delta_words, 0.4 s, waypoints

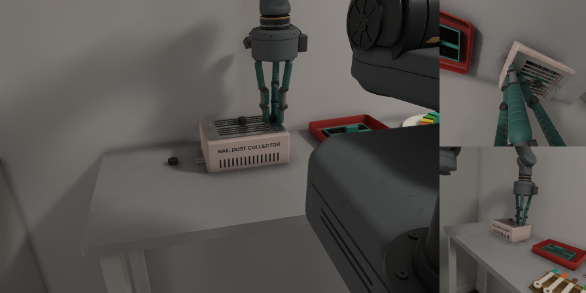R 112 320 802, 0 100 0, -24 0 -97, 22. Camera 417, -2 44 90, 100 5 0

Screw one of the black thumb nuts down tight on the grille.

R left 2 up 21 ccw 1 open 24
